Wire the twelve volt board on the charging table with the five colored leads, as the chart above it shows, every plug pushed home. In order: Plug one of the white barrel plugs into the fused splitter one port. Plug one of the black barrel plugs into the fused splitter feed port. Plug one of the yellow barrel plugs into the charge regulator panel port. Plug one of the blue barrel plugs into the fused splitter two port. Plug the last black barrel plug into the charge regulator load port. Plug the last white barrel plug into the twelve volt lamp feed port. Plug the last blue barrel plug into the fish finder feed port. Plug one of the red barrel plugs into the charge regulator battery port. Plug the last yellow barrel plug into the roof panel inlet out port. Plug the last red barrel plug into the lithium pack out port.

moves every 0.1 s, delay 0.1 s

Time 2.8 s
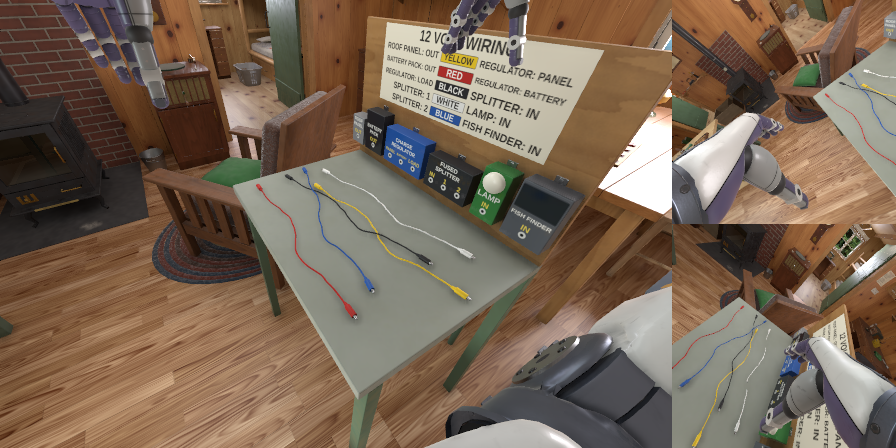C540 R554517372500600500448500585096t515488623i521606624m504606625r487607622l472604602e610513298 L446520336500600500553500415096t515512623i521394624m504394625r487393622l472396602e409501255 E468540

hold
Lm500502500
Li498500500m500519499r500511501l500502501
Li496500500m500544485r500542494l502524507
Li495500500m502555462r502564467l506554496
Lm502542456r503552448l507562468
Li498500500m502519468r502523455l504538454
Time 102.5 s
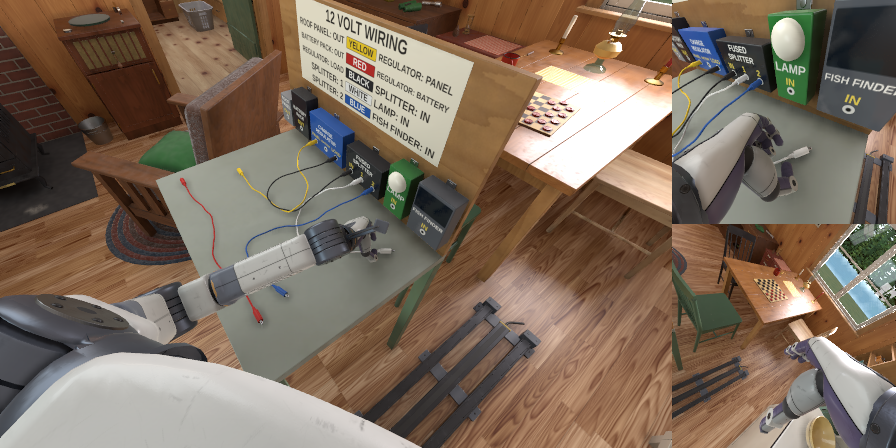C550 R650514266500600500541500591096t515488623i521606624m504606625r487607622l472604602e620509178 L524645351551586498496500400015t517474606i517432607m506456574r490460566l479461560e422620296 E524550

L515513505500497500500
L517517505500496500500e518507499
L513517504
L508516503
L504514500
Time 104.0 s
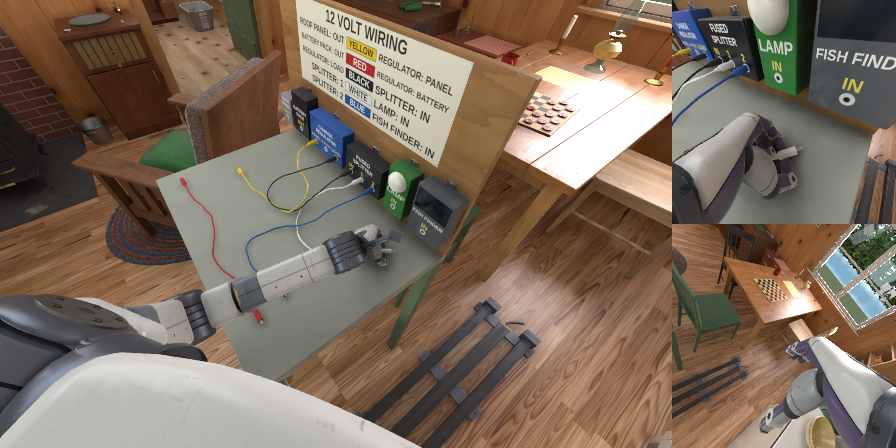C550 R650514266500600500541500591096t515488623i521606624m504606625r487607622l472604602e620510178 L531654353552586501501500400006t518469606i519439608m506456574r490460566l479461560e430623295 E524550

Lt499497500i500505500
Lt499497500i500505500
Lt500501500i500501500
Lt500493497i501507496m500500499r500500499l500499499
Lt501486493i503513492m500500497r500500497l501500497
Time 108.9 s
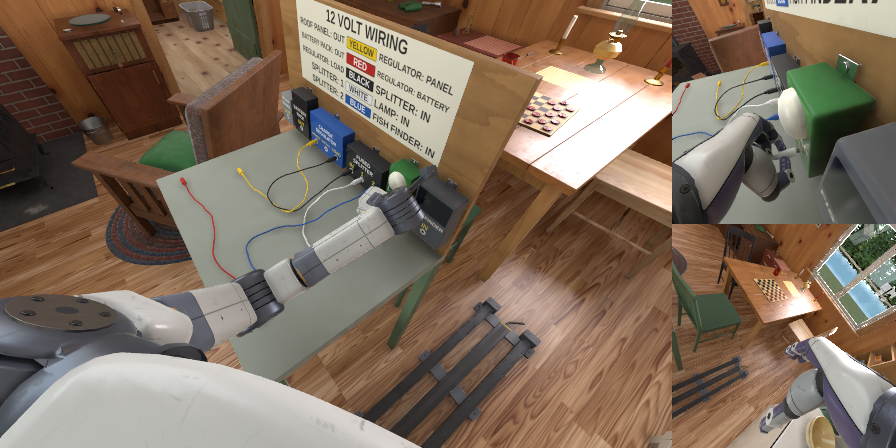C550 R650513266500600500541500591096t515488623i521606624m504606625r487607622l472604602e621509178 L532634372536589530564500423001t517466606i519444608m506454562r490457556l478458551e461621304 E524550

L503501502t503485492i503514491
Lt504483490i504516489m500501500
Lt504481489i504517488
Lt504480488i504518487
hold
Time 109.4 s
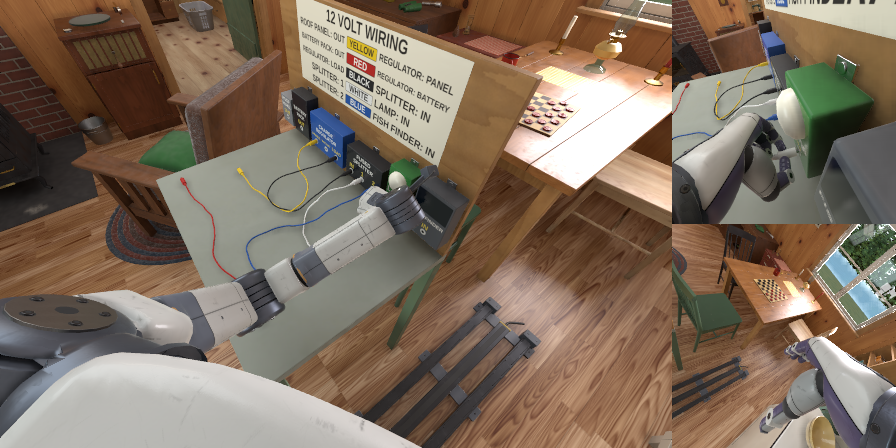C550 R650513266500600500541500591096t515488623i521606624m504606625r487607622l472604602e621509178 L532634372536589530564500423001t517466606i519444608m506455562r490457556l478458551e461621304 E524550

hold
L504500502
L505500503
L507501504
L508501505
L509500505
L508500505
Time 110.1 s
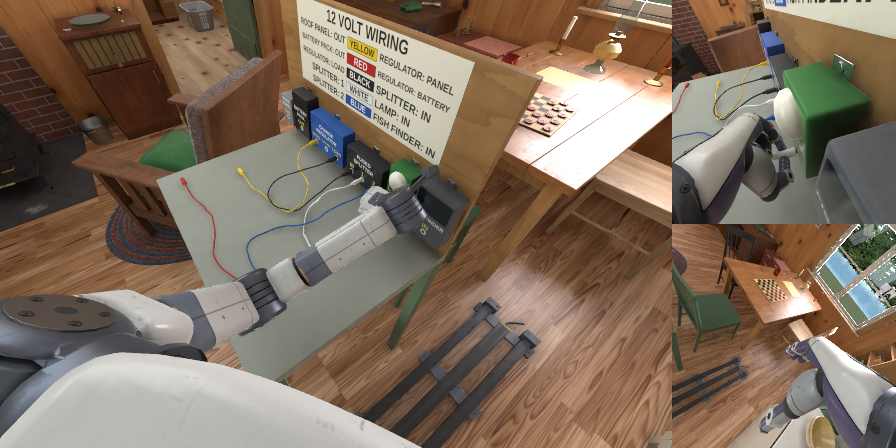C550 R650513266500600500541500591096t515488623i521606624m504606625r487607622l472604602e621509179 L533635373535589530564500423001t517465606i519444608m506455562r490457556l478458551e462620304 E524550

L507499504
hold
L507500505
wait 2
Lt504481489
L507500504
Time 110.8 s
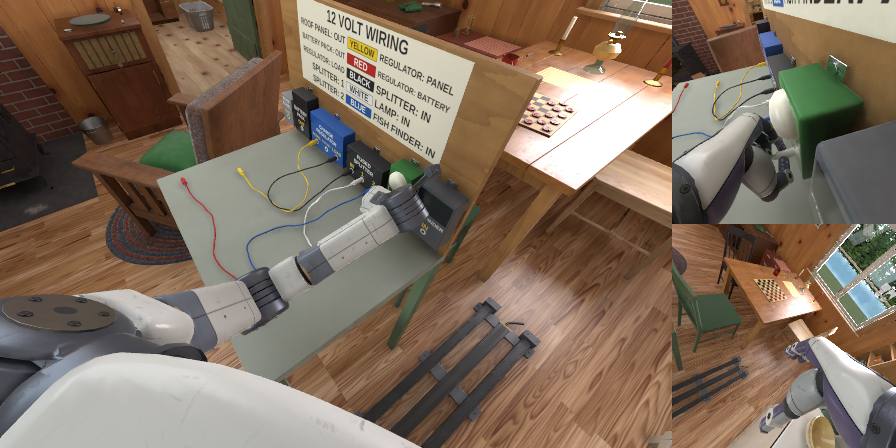C550 R650513266500600500541500591096t515488623i521606624m504606625r487607622l472604602e621509179 L534635374536589530564500423001t516465605i519444608m506455562r490457556l478458551e463620304 E524550

hold
L506500504
L503500502
L499500499
L498500498
L497500498
Lt503485491i503515490
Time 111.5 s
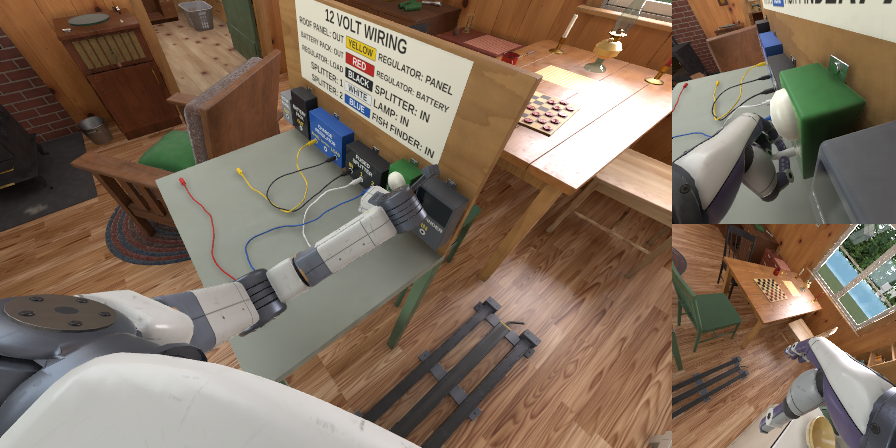C550 R650514266500600500541500591096t515488623i521606624m504606625r487607622l472604602e620509178 L533635372536589530564500423001t517465606i519444608m506455562r490457556l478458551e461620303 E524550

Lt502488494i502512493m500499500
Lt502486492i503513492
Lt502484491i503515490
L499500499t501486492i501514491
Lt502484491i503515490
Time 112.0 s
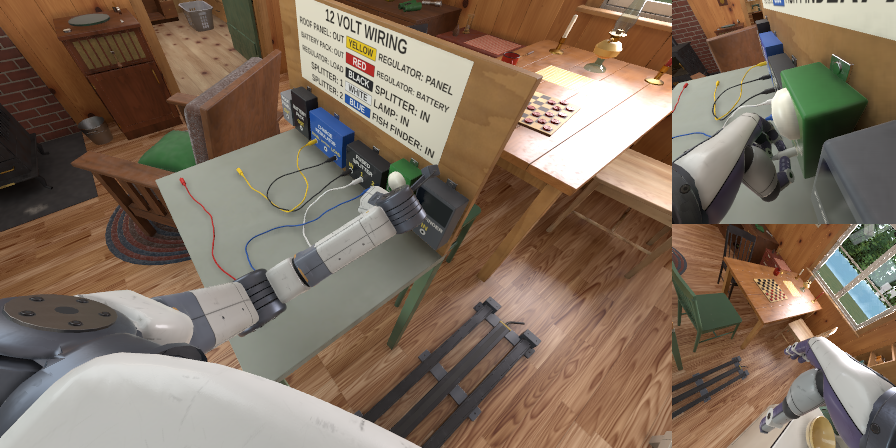C550 R650514266500600500541500591096t515488623i521606624m504606625r487607622l472604602e620509178 L532635372536589529564500423001t517465606i519444608m506454562r490457556l478458551e461620303 E524550

Lt501487493i502512492
L500500500t500495498i500505497
L501500500t500501500i499500500
Lt500504501i497497500
L501500500t500506501i498495500
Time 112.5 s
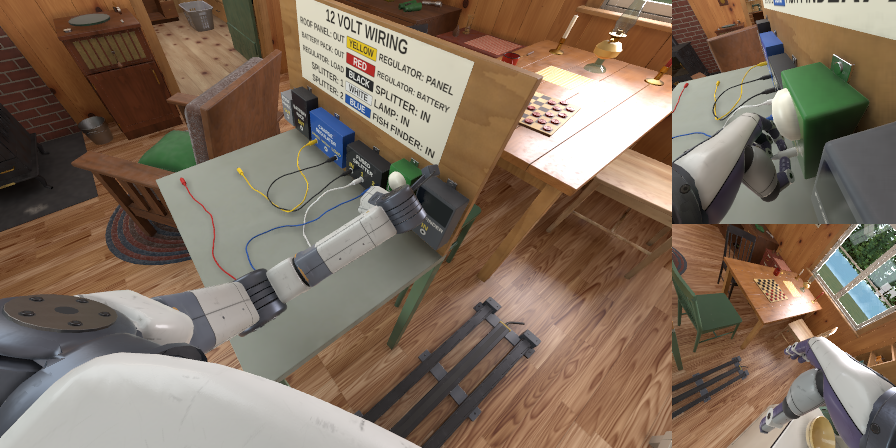C550 R650513266500600500541500591096t515488623i521606624m504606625r487607622l472604602e620509178 L533635373536589529564500423003t517466606i519443609m506454562r490457556l478458551e462620303 E524550

Lt500510501i498489499m500501505r500502504l500502504
Lt500505500i498491499m500501506l500501503
Lt500501499i499495499m500502508r500502507l501502506
Lm500501507r500500504l501501503
L500499500t500501499i500499500r500500502l500500502
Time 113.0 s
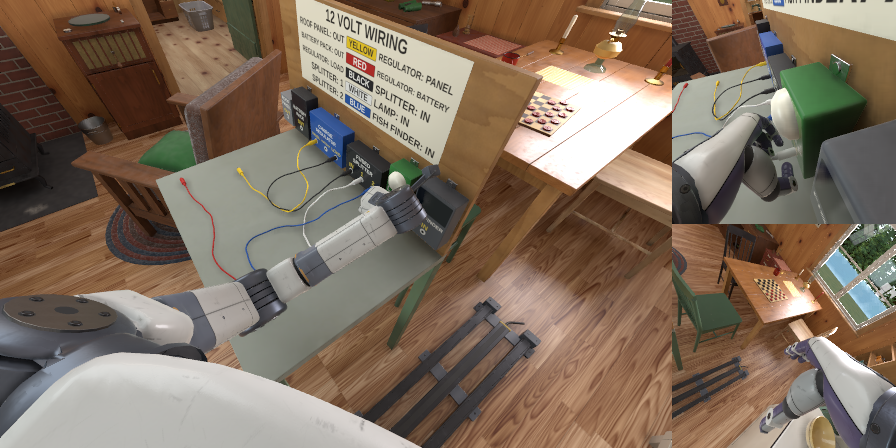C550 R650514266500600500541500591096t515488623i521606624m504606625r487607622l472604602e620509178 L533635373536589529564500423015t517474607i517432608m506456568r490459560l478460554e462620303 E524550

L496491497499501500500t500502500m500500503r500500502l500500502
L490483494498504500500l501501502
L481478490495512500500m500500501r500500502l501501503
L473478487492519500500r500500502e464498507
L464487482491524500500e450498503
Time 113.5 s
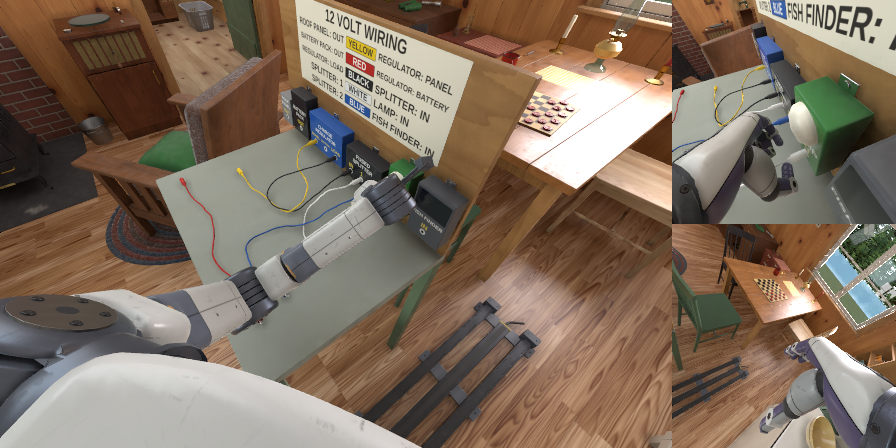C550 R650514266500600500541500591096t515488623i521606624m504606625r487607622l472604602e620509178 L527628369539590521555496416016t517475606i517431607m506457574r490459564l479461559e457620304 E524550

L457499479491526501500r500501501
L453507476493527502500
L451509475494527501500
L451510475495526500500
L451511475496526500500
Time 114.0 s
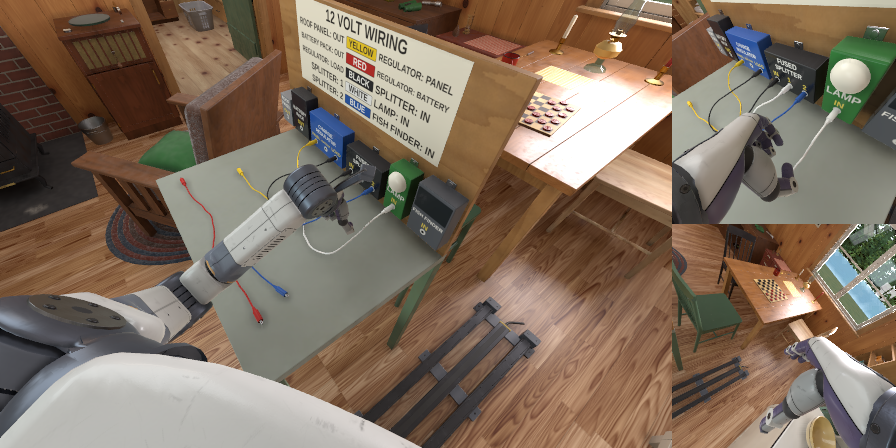C550 R650514266500600500541500591096t515488623i521606624m504606625r487607622l472604602e620510178 L507628357540592493516485402016t517475606i517431607m506456574r490460566l479461559e427619300 E524550

L452511475498526499500
L452511475499525497500
L453511475500525495500
L452511474502525494500
L452511474503525493500e453458461
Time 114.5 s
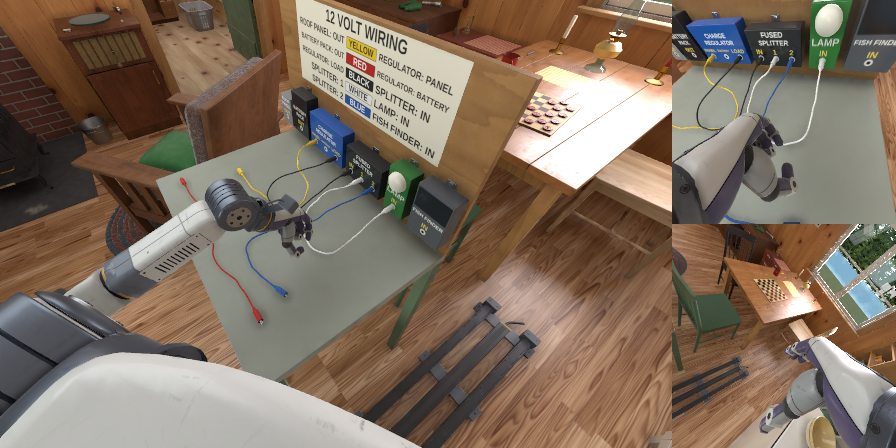C550 R650514266500600500541500591096t515488623i521606624m504606625r487607622l472604602e620510178 L479634342534590471465484408016t517475606i517431607m506456574r490460566l479461559e392606285 E524550

L455512475503525492500e467467462
L463513478503523492500e482482468
L473515481503521492500
L488518486502517493500
L499518491501513494500
